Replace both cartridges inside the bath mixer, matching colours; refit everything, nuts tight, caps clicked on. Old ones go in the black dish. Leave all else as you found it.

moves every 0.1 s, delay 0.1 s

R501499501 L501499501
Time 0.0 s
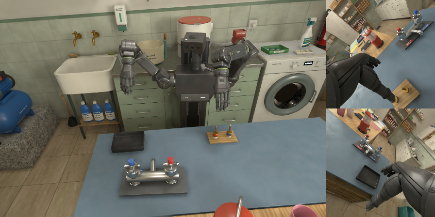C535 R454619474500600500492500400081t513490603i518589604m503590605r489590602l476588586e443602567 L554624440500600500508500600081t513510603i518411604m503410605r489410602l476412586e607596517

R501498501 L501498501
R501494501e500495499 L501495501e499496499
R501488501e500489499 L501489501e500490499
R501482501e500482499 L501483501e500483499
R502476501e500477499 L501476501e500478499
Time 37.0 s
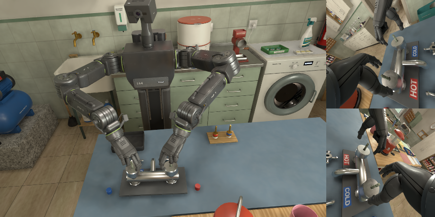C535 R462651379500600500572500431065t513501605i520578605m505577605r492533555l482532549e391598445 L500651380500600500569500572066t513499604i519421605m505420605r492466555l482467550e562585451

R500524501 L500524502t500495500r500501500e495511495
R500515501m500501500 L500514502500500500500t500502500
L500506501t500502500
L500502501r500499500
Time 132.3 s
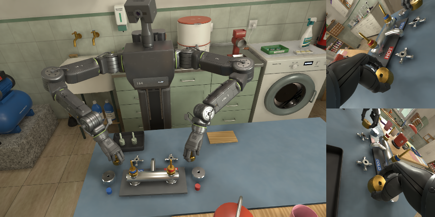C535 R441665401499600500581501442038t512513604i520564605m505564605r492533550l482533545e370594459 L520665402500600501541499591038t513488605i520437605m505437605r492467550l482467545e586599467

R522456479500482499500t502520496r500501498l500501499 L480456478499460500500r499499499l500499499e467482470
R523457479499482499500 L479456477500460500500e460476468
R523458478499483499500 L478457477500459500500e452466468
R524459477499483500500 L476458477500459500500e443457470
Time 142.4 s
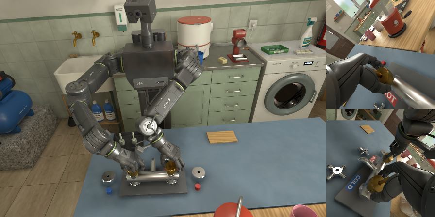C535 R462657379500600500600500505049t512509605i520570606m505570605r491534555l482534549e405605440 L500657379500600501406500535048t513491605i520430606m505430606r492466555l482467550e520583444

hold
hold
hold
hold
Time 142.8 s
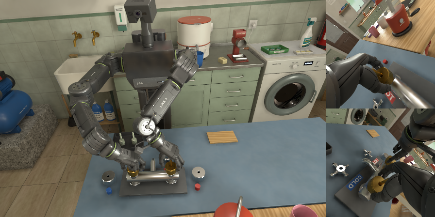C535 R462657379500600500599500511049t512509605i520570606m505570605r491534555l482533550e406605440 L499656380500600500404500529048t513491605i520430606m505430606r492466555l482467550e518583444

hold
R501499502t500504500i500497499m500495500 L501500502t500497500i500504500m500505500
R501500502t500505500i500496499 L502501501t500496500i500505500
Rt500505500i500495500m500495500 L502501501i500505500m500505500
Rt500499500i500495500m500495500 Lt500496500i500505500m500500499
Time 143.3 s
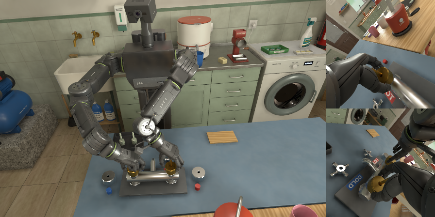C535 R462657379500600500599500511043t512511605i520567605m505566605r491534555l482533550e406605440 L500657380500600500404500530043t513489605i520433606m505433606r492466555l482467550e518583444

R501500501t500499500i500495500m500499500 Lt500501500i499506500
R500500501500504500500t500504500i500499500m500499500 L501500502500503500500t500494499i499503499m500504499
R500500501500524500500t501513499i499497500m500496499r500500499l501500498 L501500501500523500500t501486498i499506499m500508499r500500498l501500498e522494499
R499500501500546501500t501520497i499493499m500492498r500500498 L501500501500545500500t501479496i499509498m500511498e545488500
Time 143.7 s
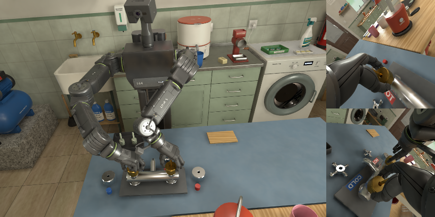C535 R463657379500600500599500511042t512510605i520564605m505564606r491534555l482533550e406605439 L500657379500600500405500530041t513489605i520436606m505434605r492466555l482467550e518583444

R500499501500560500500t502521496i499491498m500491497 L500500501500560500500t500483497i499508499m500507499r500500497e564494500
R501499501499564499500t502520496i498487498m500488497r500500498l501500498 L500499501499564501500t500481496i499508499m500508498l501500498e571503502
R501499501499562498500r500500498 L500499501499562501500t500481496r500500498
R501499502499559498500i498488498r500500498l501500498 L501499501499560501500r500500498l500500498
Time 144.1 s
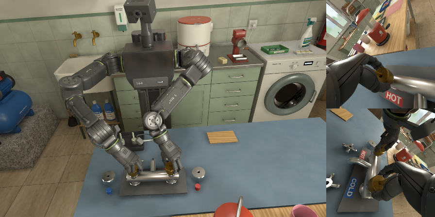C535 R462657379498600500589502454038t512514605i521564605m505564605r491534553l482533548e395597443 L500657380501600501435500576038t513487605i520436605m505436605r492466553l483467548e535580444

R500500503500557499500m500490497r500500498l500500498e514470499 L501499501500559501500m500509498r500500498l500500498e551513509
R500499502500560499500 L500499500500561500500
R500499501499564499500t504520496m500489497r500500498l500500498 L501500501500564500500r500500498l500500498
R500499501499565499500 L501500501500564501500
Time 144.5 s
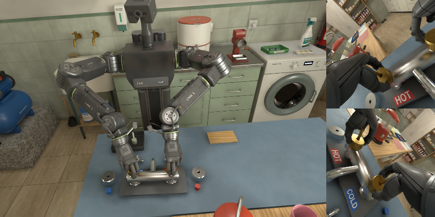C535 R462657379499600501533501406038t511514604i520564606m505564605r492534550l482533546e400584443 L499657380501600501508499600038t514487604i520437605m505436605r492467550l482467545e556584449

R500499501499563500500r500501498l500501498 L501499500499562501500
R500499501500562500500e549502489 L500499500499561501500t499482496i499509498r500499499l500499499e514540500
R500499501500564501500 L500499499499562501500
R500500502500566501500e564504493 L500500499500565502500
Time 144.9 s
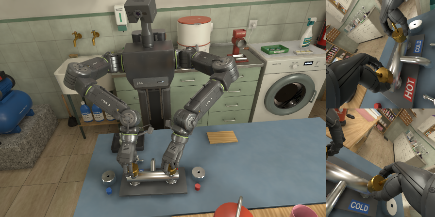C535 R462657379501600500463501407038t512513605i520564606m505563605r492535548l482534543e414584440 L500657380502600501571498570038t514487604i520437605m505436605r492466548l482467544e562595449

R499501503501569501500r500501499l500501500e579499499 L500500500501569502500
R500500503500563501500e585494507 L499499501501563503500t497481496i499508499r499499499l500499499
R501498502500543501500 L499499501500543502500
L499499501500522502500t495482496i499510498
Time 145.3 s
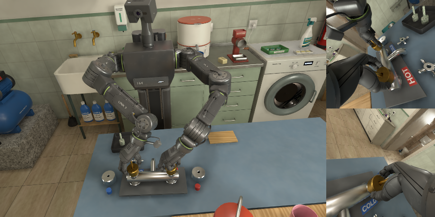C535 R462658379500600500410500456038t514512605i520563605m506562605r492536548l482534543e437583441 L500657379501600500600499505038t515486604i520436605m505436605r492465548l482466543e550606445

R501499502500507500500
R501499502
L499499501
Rt503518496i499491498m500492497 Lt496484497i499508499m500507498r500499500
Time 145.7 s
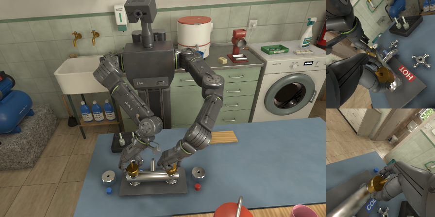C535 R462657379500600500406500467038t512513605i520563605m505563606r492536548l482535543e440583441 L500657380500600500600500493038t514487604i521436605m505436605r491465547l482465543e548606444

Rt501508499i499496499m500496499 Lt498493499i499503499m500503499
R500498501500498500500t500499500i499500500m500499500 L499498501500498500500t501500500i500499500m500499500r500501500
R499498501500481500500t500498500i500501500m500501500e485491499 L499498500500481499500t500501500i500499500m500499500r500501500
R499498501500459500500t500498500i500501500e460486498 L500498500500458499500t500501500i500498500m500498500
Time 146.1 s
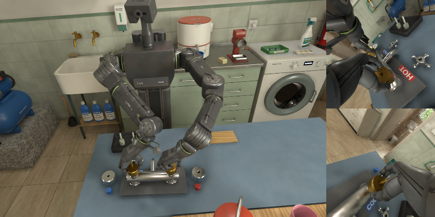C535 R462657379500600500406500467040t512512604i520565605m505564606r492536548l482535543e440583442 L500657380500600500600500493040t514488604i521435605m505435605r491465547l482465543e548606444

R500499502501442500500t500498500i500502500m500502500e438491497 L500498501500441499500t500501500i500498500m500497500e545474516
R501498502500435499500t500496500i500505500m500504500e428502497 L499498503499434501500t500503500i500496500m500496500
R500498502500436499500t500497500i500504500m500505500r500499504l500499503 L498498503499437502500e512447509
R499498501500440499500t501500500r500499503e439509504 L498499503499441502500t499502500m500498500r500500502l500501502e494445505
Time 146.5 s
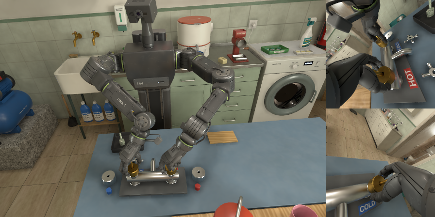C535 R462657379499600501444500417048t512508605i520568606m505568606r492536548l482535543e418580441 L500657379502600500584498555046t514491604i521431605m505432605r491465547l482465543e562594449

R499499501500443499500e445514506 L499499503500444502500t499500500i499499500r500501505e485460500
R500500501500440499500r500498503l501498503 L500499502500440501500i499500500l501501505e483483496
R500500501500435499500t500501500m500499500r500498503l501499503 L500499501499435501500t499499500l500500503
R500500501500434499500 L500498499498433500500r500500502l500500502
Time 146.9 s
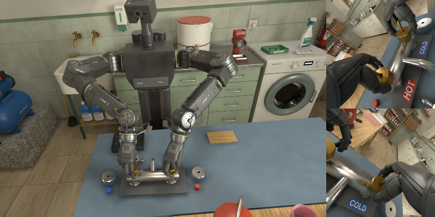C535 R463657379499600501509501400049t513509605i520570605m505570606r492533552l482532547e401583443 L500657380501600502532498595048t514491604i520430605m505431605r491466552l482467546e557584449

R499499500499437499500r500500502 L500497499498436500500t499500500r500500502l500500501
R498499499499440499500l500500501 L500498500499439500500l500500501e455502487
R499499499499441499500e493543497 L500499501500440500500r500500502l500500501e449503488
R500499500500440499500r500501501 L500500502500438499500l500500501e443505490
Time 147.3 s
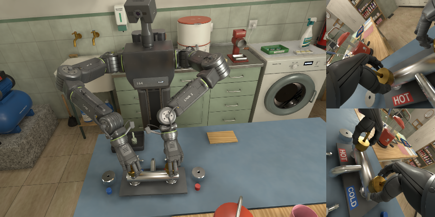C535 R462657379498600501573502431048t513509605i520570605m505569606r492533555l482532549e394593444 L500657379499600500461500592048t513491604i520430605m505431605r491466554l482467548e544584445

R501499501500436498500 L501501503501435499500l501500501e430503493
R501499502500435498500 L501500504501435499500l501500501e418499499
R501500503500451498500 L499498502500452499500e431499503
L497495502499473500500l500500501
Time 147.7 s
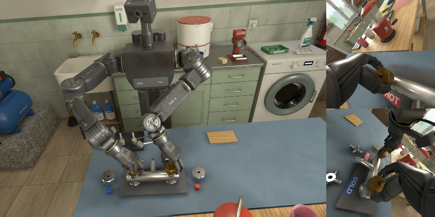C535 R462657379499600500600501495048t513509605i520570605m505569606r492534555l482532550e404604440 L501658380500600501410500543049t512492604i520430605m505431605r492466555l482467549e522583444

R501499503500490500500 Lt500499500
L500498503
hold
hold
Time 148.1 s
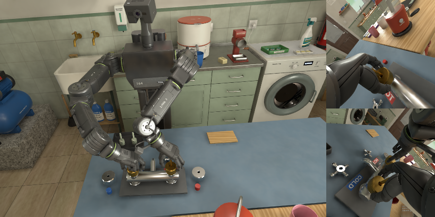C535 R462657379500600500599500511048t513509605i520570605m505569606r492534555l482532550e406605439 L500657380500600500404500530048t513491604i520430605m505431605r492466555l482467550e518583444

hold
hold
L500500502
hold
hold
